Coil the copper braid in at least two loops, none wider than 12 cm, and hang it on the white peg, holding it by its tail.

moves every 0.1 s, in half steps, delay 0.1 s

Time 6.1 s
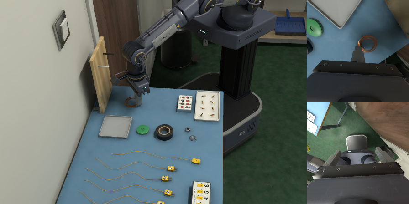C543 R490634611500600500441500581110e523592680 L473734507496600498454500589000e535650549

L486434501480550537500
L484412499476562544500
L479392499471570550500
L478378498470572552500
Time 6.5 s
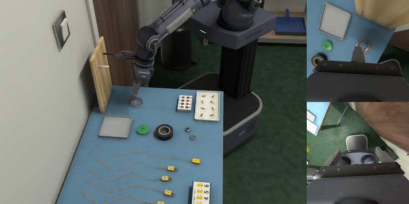C543 R491634611500600500441500581110e523592680 L469719507466594490490507599000e549633548

L476370497470572552500
L476368497474566550500
R501500503 L476370497476562546500
L479380496479554539500
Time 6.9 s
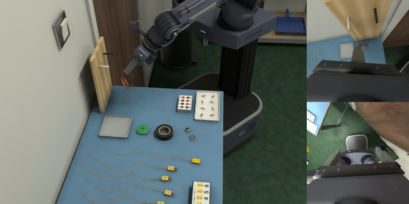C543 R491634611500600500441500581110e523592680 L464692506431573499532532589000e571628540

L482400498483544532500
L487422502488532523500
L491440499493522519500
L495466504496514510500
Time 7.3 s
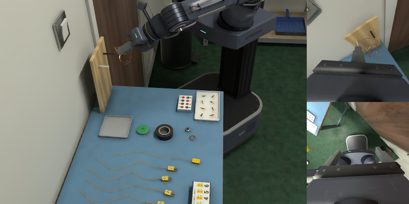C543 R491634611500600500441500581110e523592680 L461672505419558512547550572000e578634535

L497478501
L498488503499502502500
hold
hold
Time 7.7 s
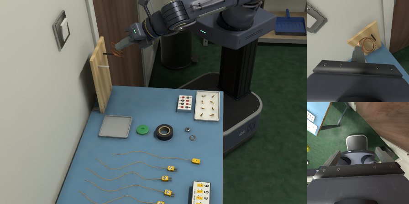C543 R491635611500600500441500581110e523592680 L460669505418555516549553569000e577635534

hold
L501498503
hold
hold
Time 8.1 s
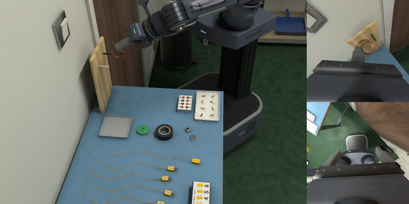C543 R491635611500600500441500581110e523592680 L460669505418555516549553569000e577635534

hold
hold
hold
hold
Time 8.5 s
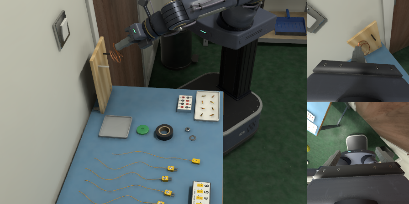C543 R491635611500600500441500581110e523592680 L460669505418555516549553569000e577635534

hold
hold
hold
hold
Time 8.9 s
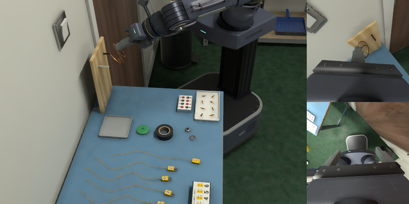C543 R491635611500600500441500581110e523592680 L460669505418555516549553569000e577635534

hold
hold
hold
hold
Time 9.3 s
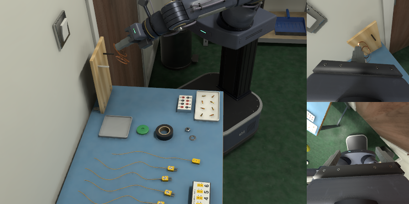C543 R491635611500600500441500581110e523592680 L460669505418555516549553569000e577635534

hold
hold
hold
hold
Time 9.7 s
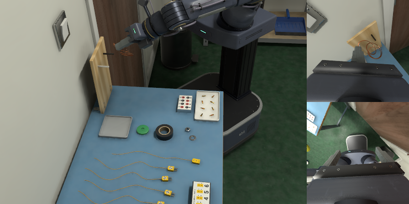C543 R491635611500600500441500581110e523592680 L460669505418555516549553569000e577635534

hold
hold
hold
hold
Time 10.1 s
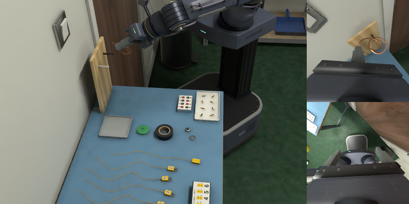C543 R491635611500600500441500581110e523592680 L460669505418555516549553569000e577635534

hold
hold
hold
hold
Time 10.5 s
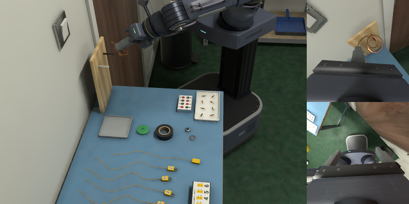C543 R491635611500600500441500581110e523592680 L460669505418555516549553569000e577635534

hold
hold
hold
hold
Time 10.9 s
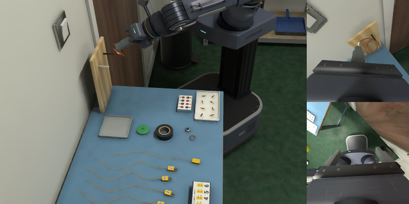C543 R491635611500600500441500581110e523592680 L460669505418555516549553569000e577635534

hold
hold
hold
hold
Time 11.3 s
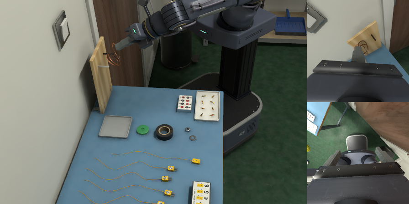C543 R491635611500600500441500581110e523592680 L460669505418555516549553569000e577635534

hold
hold
hold
hold
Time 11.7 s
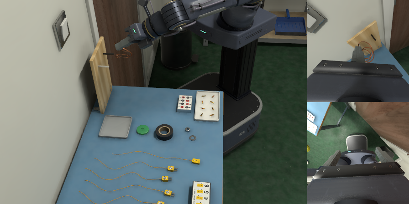C543 R491635611500600500441500581110e523592680 L460669505418555516549553569000e577635534

hold
hold
hold
hold
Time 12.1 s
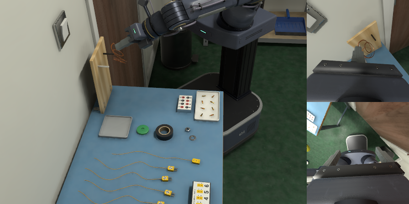C543 R491635611500600500441500581110e523592680 L460669505418555516549553569000e577635534

hold
hold
hold
hold
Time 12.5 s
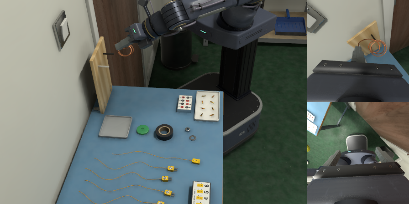C543 R491635611500600500441500581110e523592680 L460669505418555516549553569000e577635534

hold
hold
hold
hold
